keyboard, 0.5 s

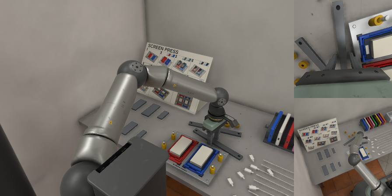R 252 741 777, 0 100 0, -76 0 -65, 40. Camera 757, -3 55 84, 100 5 0

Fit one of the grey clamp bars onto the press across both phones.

> f1 e1 x24
